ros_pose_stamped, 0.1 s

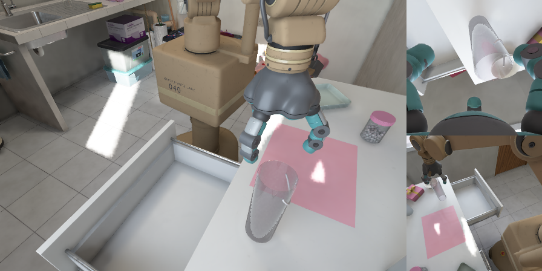R 524 518 1021, 8 9 -99, 65 75 12, 97, tips 0 -59 120, 51 29 120, -51 29 120. Camera 825 593 1280, -60 -44 -67, -59 80 0
pose: {position: {x: 0.5242, y: 0.5181, z: 1.0208}, orientation: {x: 0.348, y: 0.935, z: 0.057, w: 0.023}}
gripper: {position: 0.0973}
thumb: {thumb_x: 0.0000, thumb_y: -0.0594, thumb_z: 0.1198}
index: {index_x: 0.0510, index_y: 0.0294, index_z: 0.1199}
middle: {middle_x: -0.0509, middle_y: 0.0294, middle_z: 0.1199}

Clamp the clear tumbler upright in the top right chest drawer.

pose: {position: {x: 0.5443, y: 0.5347, z: 1.0152}, orientation: {x: 0.372, y: 0.925, z: 0.065, w: 0.027}}
gripper: {position: 0.0977}
thumb: {thumb_x: 0.0000, thumb_y: -0.0597, thumb_z: 0.1198}
index: {index_x: 0.0512, index_y: 0.0297, index_z: 0.1199}
middle: {middle_x: -0.0512, middle_y: 0.0297, middle_z: 0.1199}
